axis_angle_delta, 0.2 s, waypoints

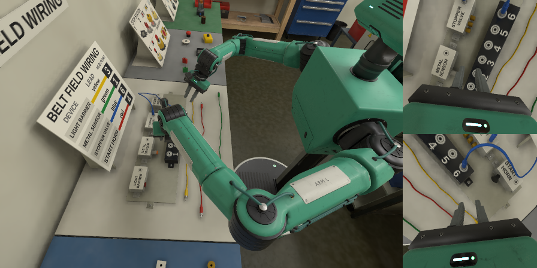R 604 -189 943, 35 12 -93, 82 -52 24, 26. L 685 58 938, 20 -29 -94, -97 -21 -14, 26. Base. Camera 577 527 1591, -5 -61 -79, -100 -2 7

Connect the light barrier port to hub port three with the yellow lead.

right position: -0.4 -1.1 -0.2; rotation: -0.84 0.37 0.39 9.5
left position: -1.4 2.6 -0.1; rotation: 0.96 0.14 -0.25 9.2
base: 0.0 0.0 0.0
